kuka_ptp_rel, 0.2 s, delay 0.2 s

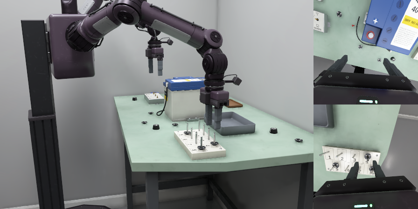R joints -42 117 8 73 -59 29 93, 431 -602 101, -1 1 -100, 0 -100 -1, 42. L joints 145 -10 -135 97 -27 48 -157, 440 -62 226, 0 0 -100, 0 -100 0, 110. Torso joints 760. Base. Camera -121 -1441 403, 37 90 -23, 92 -38 -2

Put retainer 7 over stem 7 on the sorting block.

R: PTP_REL {A1 -4.67, A2 0.08, A3 1.57, A4 -0.96, A5 3.25, A6 -0.22, A7 1.42}
